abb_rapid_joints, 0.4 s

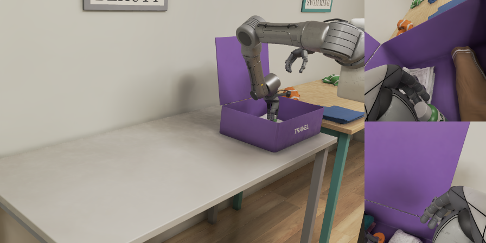R joints 65 99 -82 128 76 -29 64, 557 -361 303, -8 44 -90, 100 -1 -10, 54, tips 13 16 134, 25 86 135, 6 86 135, -11 87 132. L joints 93 11 -130 85 -7 -10 127, 531 -175 71, -5 -3 -100, -44 90 0, 58, tips 13 -14 134, 24 -88 136, 6 -88 135, -11 -89 131. Torso joints 825. Base. Camera -479 1556 667, 65 -69 -31, -71 -70 7
T_ROB_R: MoveAbsJ [65.2,99.2,-81.7,127.8,75.9,-28.9,63.5], vmax, fine, tool0;
T_ROB_R: g_MoveTo 54.2;
T_ROB_R: Set_thumb [12.9,15.7,134.0];
T_ROB_R: Set_index [24.9,86.0,135.3];
T_ROB_R: Set_middle [6.4,86.1,135.1];
T_ROB_R: Set_ring [-11.3,86.9,131.5];
T_ROB_L: MoveAbsJ [93.2,11.2,-130.3,84.5,-7.2,-10.5,127.0], vmax, fine, tool0;
T_ROB_L: g_MoveTo 58.2;
T_ROB_L: Set_thumb [12.6,-13.8,133.6];
T_ROB_L: Set_index [24.4,-88.2,135.5];
T_ROB_L: Set_middle [6.1,-88.1,135.0];
T_ROB_L: Set_ring [-11.2,-88.5,131.4];
Set_torso [824.7];
Set_base [0.0,0.0,0.0];

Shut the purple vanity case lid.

T_ROB_R: g_MoveTo 54.6;
T_ROB_R: Set_thumb [13.2,15.0,133.8];
T_ROB_R: Set_index [24.9,86.5,135.1];
T_ROB_R: Set_middle [6.4,85.6,135.3];
T_ROB_R: Set_ring [-11.4,86.5,131.5];
T_ROB_L: MoveAbsJ [99.9,13.7,-130.0,90.4,-4.3,-10.1,127.7], vmax, fine, tool0;
T_ROB_L: g_MoveTo 58.6;
T_ROB_L: Set_thumb [13.1,-14.0,133.6];
T_ROB_L: Set_index [24.4,-88.4,135.5];
T_ROB_L: Set_middle [6.1,-87.6,135.0];
T_ROB_L: Set_ring [-11.1,-88.1,131.4];
Set_base [0.1,0.1,0.0];
